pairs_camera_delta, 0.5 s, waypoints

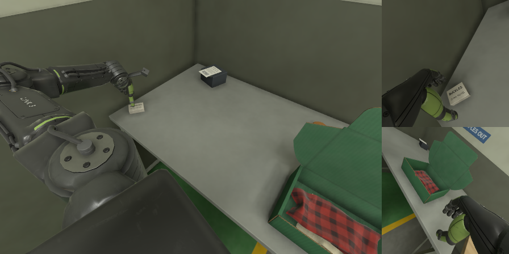R 507 446 169, 3 54 84, 21 -83 52, 44, tips 15 17 124, 21 77 125, 4 77 125, -13 77 121, -28 79 110. L -280 -139 803, 0 66 75, 29 72 -63, 80, tips 15 1 125, 21 -94 125, 4 -94 125, -12 -94 122, -27 -96 107. Base. Head 52 48. Camera 594, 0 -67 -74

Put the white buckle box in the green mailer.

R: position x=+0 y=+0 z=+0 rotation rx=+0.0 ry=-0.1 rz=+0.1 thumb thumb_x=+0 thumb_y=+0 thumb_z=+0 index index_x=+0 index_y=+0 index_z=+0 ring ring_x=+0 ring_y=+0 ring_z=+0 little little_x=+0 little_y=+0 little_z=+0 | L: position x=-1 y=+33 z=+68 rotation rx=+0.0 ry=+0.4 rz=+0.4 grip=-1 thumb thumb_x=+0 thumb_y=+0 thumb_z=+0 index index_x=+0 index_y=-1 index_z=+0 middle middle_x=+0 middle_y=+0 middle_z=+0 ring ring_x=+0 ring_y=+0 ring_z=+0 little little_x=+0 little_y=+1 little_z=+0 | base forward=+0 left=+0 turn_left=+0.0 | head pan=-0.1 tilt=+0.0
